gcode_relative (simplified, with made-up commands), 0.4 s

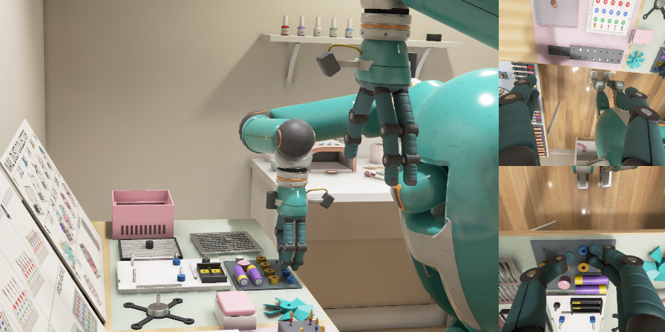R 350 -117 38, 1 -1 -100, 1 100 -1, 20, tips 0 -19 146, 12 19 147, -12 19 147. L 383 302 319, 0 0 -100, 0 -100 0, 126, tips 0 75 145, 12 -74 147, -12 -74 147. Base. Camera 746 1070 481, -25 -95 -21, -97 25 4

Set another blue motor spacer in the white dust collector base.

T1 G91 G1 X-0.6 Y-0.7 Z-3.3 A0.0 B0.0 C0.0 S20.2
